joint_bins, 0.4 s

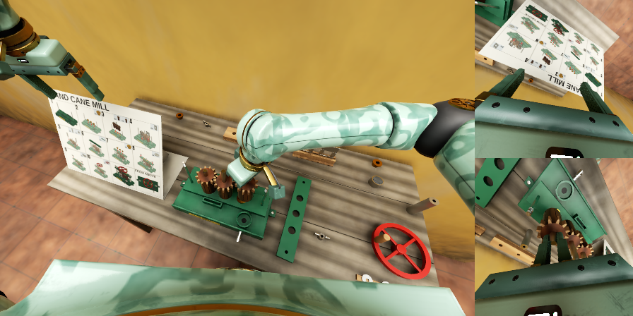R joints 82 19 -94 116 97 -99 84, 362 -4 181, 12 11 -99, -70 71 -1, 13. L joints 122 69 -112 96 127 -103 58, 484 426 340, 15 1 -99, -1 100 1, 110. Torso joints 377. Base. Camera 125 5 622, 57 4 -82, 6 -100 0

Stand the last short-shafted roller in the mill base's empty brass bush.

127 125 127 127 127 128 130 0 128 128 128 128 128 128 128 255 128 128 128 128
